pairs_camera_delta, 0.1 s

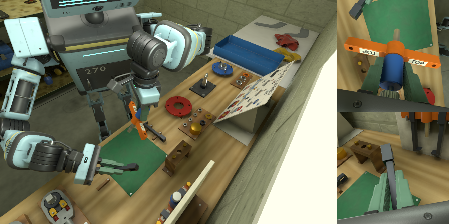R -159 187 566, 89 28 36, 2 76 -65, 11. L -83 3 544, -17 68 71, -39 -71 59, 30. Base. Camera 701, 7 -66 -75

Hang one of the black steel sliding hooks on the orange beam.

R: position x=+37 y=-22 z=-27 rotation rx=+1.7 ry=+2.8 rz=-15.0 grip=-11 | L: position x=+0 y=-2 z=-1 rotation rx=-0.3 ry=-0.3 rz=+0.3 grip=-30
